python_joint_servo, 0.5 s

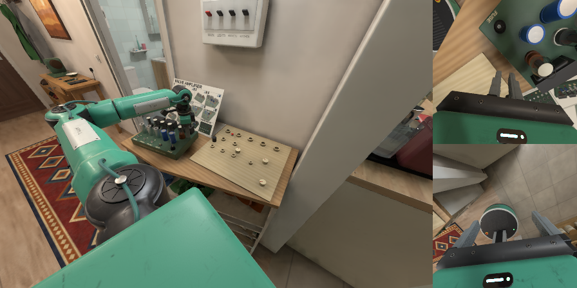R joints 84 38 -61 105 -88 115 -114, 551 -186 250, 0 0 -100, 0 -100 0, 110. L joints 88 104 -88 106 -90 90 -23, 368 647 117, 0 0 -100, 43 90 0, 15. Torso joints 605. Base. Head 52 40. Camera 106 69 566, 47 60 -64, 79 -62 0
right.servo_j([1.469, 0.671, -1.073, 1.835, -1.536, 2.010, -1.990])
right.gripper.move(0.110)
left.servo_j([1.537, 1.812, -1.538, 1.859, -1.562, 1.564, -0.395])
left.gripper.move(0.015)
torso.move(0.605)
base.move(0.000, 0.000, 0.000)
head.move(0.906, 0.697)

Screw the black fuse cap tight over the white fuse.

left.servo_j([1.495, 1.715, -1.499, 1.792, -1.561, 1.556, 0.322])
left.gripper.move(0.046)
